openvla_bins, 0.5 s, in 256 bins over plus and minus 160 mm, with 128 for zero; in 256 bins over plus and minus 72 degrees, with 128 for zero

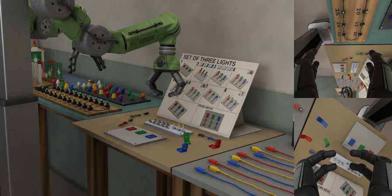R 66 -4 1572, -4 99 11, -95 -7 32, 30, tips 18 -23 130, 18 23 130, -18 23 130, -18 -23 130. L -264 -131 1946, 21 97 -10, 82 -12 56, 126, tips 18 74 147, 18 -74 147, -18 -74 147, -18 74 147. Base. Camera 489, 0 -98 -21

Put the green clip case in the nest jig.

143 153 132 124 122 128 60 128 128 128 128 128 128 128 128 128 128 128 128 128 128 128 128 128 128 255 128 128 128 128 128 128 128 128 128 128 128 128 128 128 128
